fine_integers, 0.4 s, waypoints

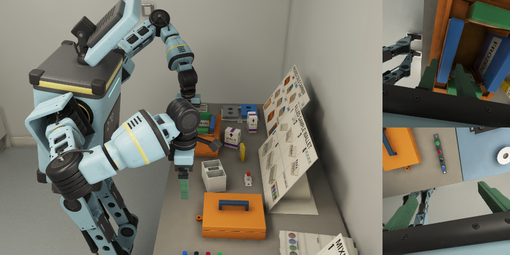R 411 -441 359, 1 0 -100, 0 -100 0, 110. L 362 281 145, 0 1 -100, 100 -6 0, 32. Base. Camera 491 -1278 1036, -6 85 -51, 100 6 -2
41053,-44121,35889,31410,11,182,11000,36231,28082,14516,-22867,-21463,-141,3151,0,0,0

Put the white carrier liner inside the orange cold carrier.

41054,-44120,35886,31409,12,182,11000,38635,35804,26189,-22865,-21453,-162,3151,2,5,0
